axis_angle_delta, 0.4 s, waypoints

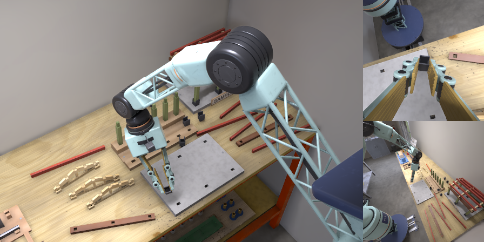R 626 246 97, -45 -8 -89, 37 89 -26, 22. Base. Camera -61 730 1379, 52 -41 -75, -60 -80 3

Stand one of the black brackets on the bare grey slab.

position: -1.7 -1.9 -1.1; rotation: 0.57 0.60 0.56 22.5; gripper: 0.0
base: 0.0 0.0 0.0
